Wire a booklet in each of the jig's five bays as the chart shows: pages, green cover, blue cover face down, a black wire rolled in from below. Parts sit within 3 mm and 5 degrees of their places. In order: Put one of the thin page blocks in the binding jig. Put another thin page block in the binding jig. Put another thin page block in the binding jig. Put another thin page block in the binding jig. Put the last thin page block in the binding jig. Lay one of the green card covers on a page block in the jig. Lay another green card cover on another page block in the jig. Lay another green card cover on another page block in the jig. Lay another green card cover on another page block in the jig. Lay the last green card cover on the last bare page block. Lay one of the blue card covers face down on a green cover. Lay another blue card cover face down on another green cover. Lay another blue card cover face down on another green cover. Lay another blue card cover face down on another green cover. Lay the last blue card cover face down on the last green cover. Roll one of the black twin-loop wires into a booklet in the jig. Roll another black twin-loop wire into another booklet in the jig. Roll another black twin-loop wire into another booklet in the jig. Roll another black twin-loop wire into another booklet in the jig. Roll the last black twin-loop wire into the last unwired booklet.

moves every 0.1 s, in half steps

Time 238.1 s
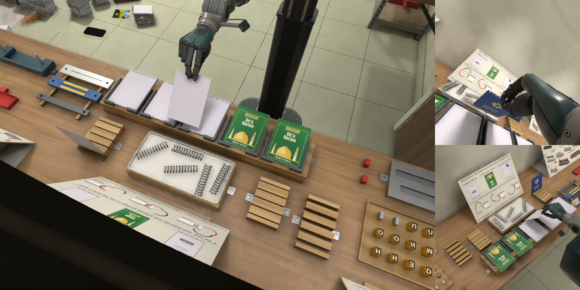C560 R484652392474570433473428436000t515540624i524551625m506552625r490543556l478542551e534654514

R618522512468500511500
R619524510465498512500
R618526508465498512500e528464534
R615532504465498512500e484488524
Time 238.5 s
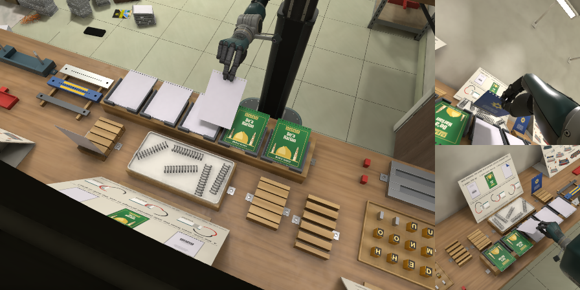C560 R510656395468549419481413455000t515540624i524551625m506552625r490543556l478542551e551644523

R604540501467500513500t502513495i497493497m500495498e458514504
R591544495470498512500e453532482
R563540493478498509500e455534474
R537532491486498507500e460528477
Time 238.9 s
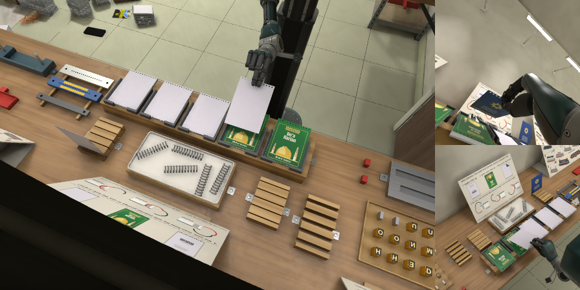C560 R529663395464527411488404475000t515541624i523551625m506552625r490543556l478542551e544648521

R514518493e476516486
Re488506497
R501502498
hold
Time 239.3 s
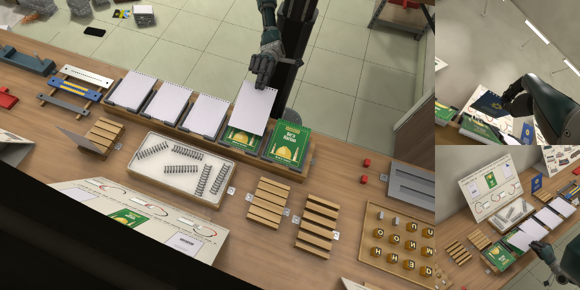C560 R530665394464524410489403478000t515541624i523551625m506552625r490543556l478542551e541650519

hold
R502506496497500501500
R500514496493500501500e478514485
R501528494485502504500e461526470
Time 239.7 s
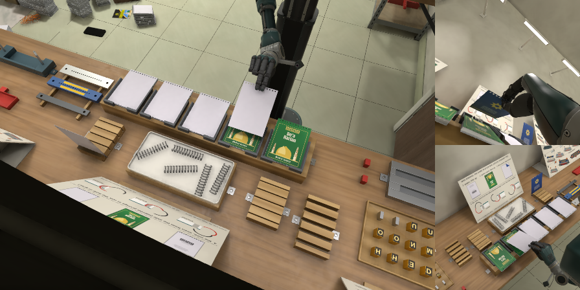C560 R531667394464522409490402480000t515541624i523551625m506552625r490543556l478542551e539651518

R500540491480502506500t501512495i499494498e455534454
R501550489478502505500e460536441
R500552487477504507500e475534432
R499550488477504507500
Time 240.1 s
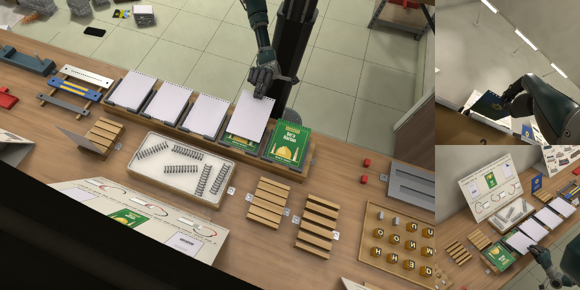C560 R530676392462505408494400497000t515540624i524551626m506552625r490543556l478542551e531659506

R503548490480502506500
R501540494485500504500
R502530496490500502500
R501520498
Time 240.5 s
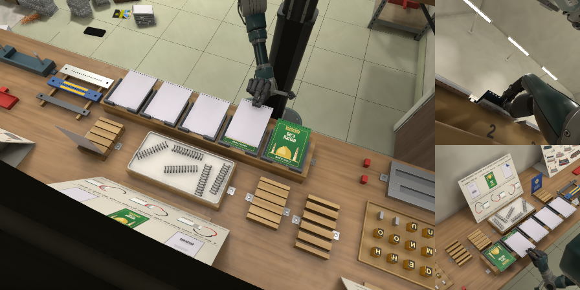C560 R530684391461492408497401510000t515540624i524551626m506552625r490543556l478542551e531663494

R503514499499500502500t501509497i499495498m500495498
Rt500503499i500498499m500498499
R502502501500500500500t500499500i500501500m500501500
Rt500499500m500502500
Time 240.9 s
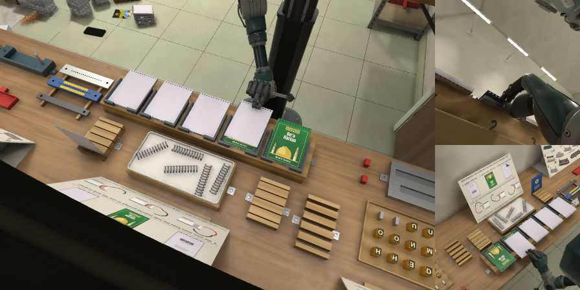C560 R530686391461491408498401511000t515539624i524551625m507552625r490543556l478542551e531663492

Rt500499500i500502500m500503500
Rt500498500i500503500m500503500
Rt500495500i500507500m500506500r500499501l500499501
Rr500499502
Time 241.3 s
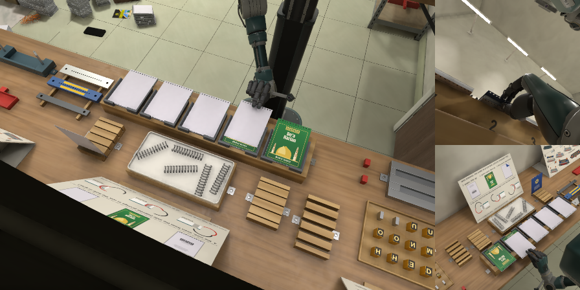C560 R530686391461491408498401510002t514537624i524554625m507555625r490543556l478542551e531663492

Rt501498500r500498506l500499504
Rr500499504
Rr500497504l501499506
R505500504r500499505
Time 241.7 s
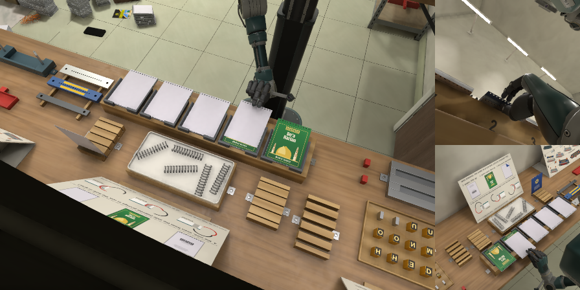C560 R530686391461491408498401510010t515534624i524559626m507560625r490541561l478540554e531663492

R507500512t500499500l501499504
R509500522505500498500r500501503
R512496526515500496500
R507490517533498491500r500500501
